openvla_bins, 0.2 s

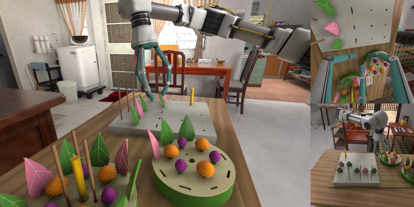R -3 -31 505, 18 97 19, 66 2 -75, 41, tips 0 -27 199, 23 13 199, -23 14 200. Camera 1105, 0 -94 -35

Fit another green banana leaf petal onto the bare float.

100 131 146 125 88 109 60 128 128 128 128 128 128 128 128 128
